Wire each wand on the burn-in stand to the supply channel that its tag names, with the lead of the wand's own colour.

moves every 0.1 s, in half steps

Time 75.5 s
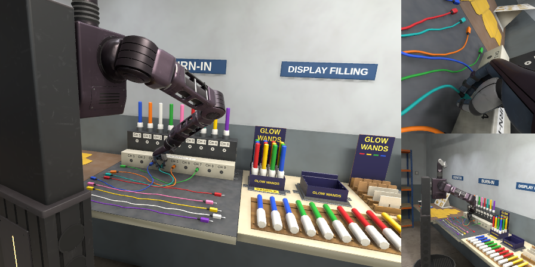C512 R454593505505597523402500521009t512526605i520546605m505550605r491534556l482533550e508513449

Rt500501500i500496500m500499500
Rt502520493i498492496m500491496r500500499l501500499
Rt504533485i496487493m499485493r500500497l501500498
Rt504529487i497489494m499488494
Rt504532484i497485493m499485493l501500498
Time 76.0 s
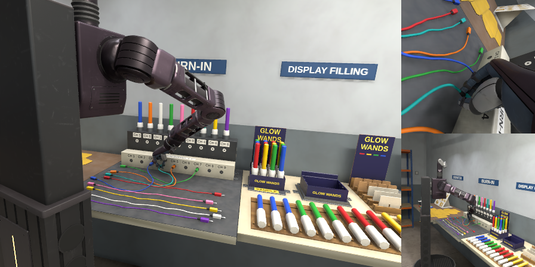C512 R454593505505597523402500521005t512529604i519545605m504548605r492534553l482533548e508513449

Rt506535480i498482491m499483491r500500498l500500498
R499500503t506536479i495482491m500482490r500500498
R504498507t507540474i494479489m501480488r500500498l500500498
R507496512t507542471i494477487m498478486r500500498
R509496516t508545466i493475485m497475484r500500498l500501498
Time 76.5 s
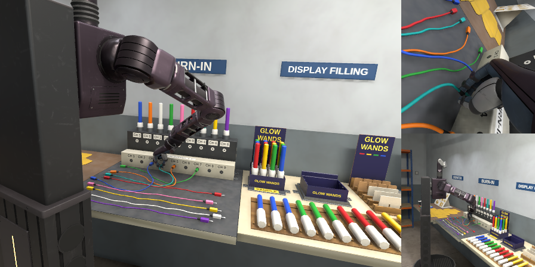C512 R454593506505597522402500521003t513530604i521544605m506548605r492534550l482533545e508514449

R509498520t508545465r500500498
R512498525t508545465i492474484r500501498l500501498
R514498529m497474483
R514498529
R513498527
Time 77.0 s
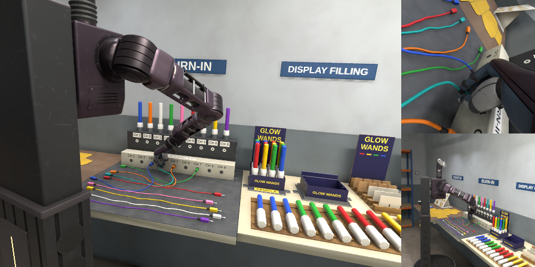C512 R455593507505598521402500520003t515532603i521546606m506550606r492534548l482534543e507515449

Rm497472482r500501499l500501500
hold
Rm497473483
R509496511t505539473i493476487m497476486r500500501e503488505
R503498501t501520491i497490495m499489494r500499503l501498502
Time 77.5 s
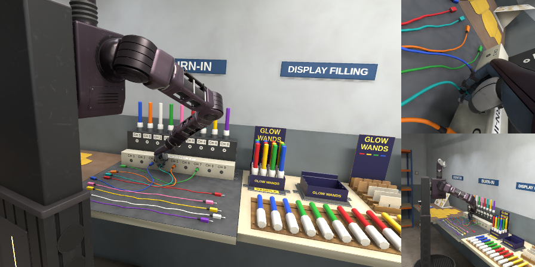C512 R455593507505597522402500520003t515532603i521547606m506550606r492535548l482535543e507515449

R501498497t498497500i499504499m499502499r500499506l501498505
R500496500t498491501i500509499m499505499l501498506
R500482496502504499500t498490501i499509499m499505499r500500504
R497460490502506499500i499507499l500500502
R499452475499516498500t500497501i499502500r500500502l500500501e526442501
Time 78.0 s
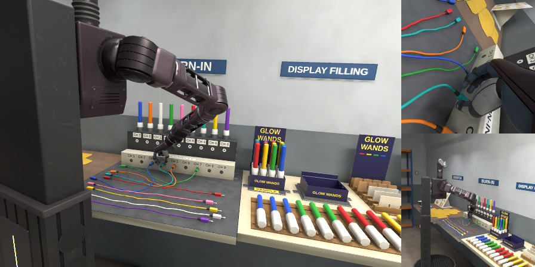C512 R455588506506597523403501524021t512523604i520557605m505556605r492534554l482533549e510509450

R506454462497526499500i499499500m500499500e538456478
R518466455498534501500e546492448
R539486455501538502500e549524424
R554500458500540500500e544536412
R559506459500538500500e535536413
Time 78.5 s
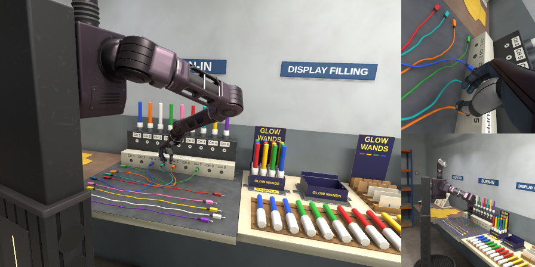C512 R463583495512597520414500551020t512523605i520555605m505555605r492534556l482533550e521508436

R558508460500538500500t500501499e528530417
R558508460500538500500
R558506460499538498500
R559508457499538498500
R558508457500536500500
